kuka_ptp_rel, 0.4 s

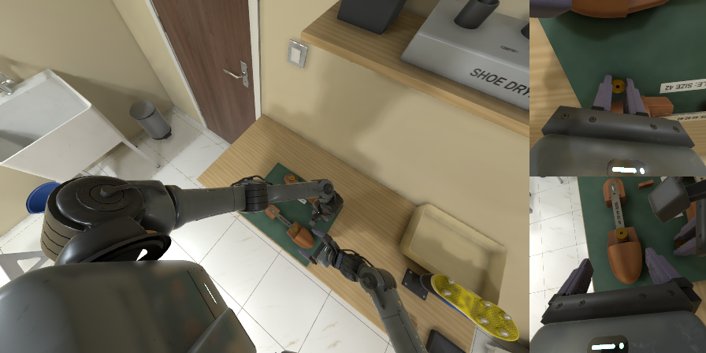R joints 46 36 -86 88 -41 3 -153, 381 -30 92, -10 66 -74, 99 15 0, 94. L joints 40 -5 -41 34 -50 -60 75, 519 24 26, 0 0 -100, 10 99 0, 23. Torso joints 593. Base. Camera 198 46 904, 26 32 -91, 77 -64 0

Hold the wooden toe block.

R: PTP_REL {A1 -0.06, A2 0.03, A3 -0.01, A4 0.09, A5 0.04, A6 -0.05, A7 0.02}
L: PTP_REL {A1 -7.95, A2 3.64, A3 8.54, A4 16.07, A5 -7.42, A6 -10.71, A7 18.39}
L: GRIP(0.3)
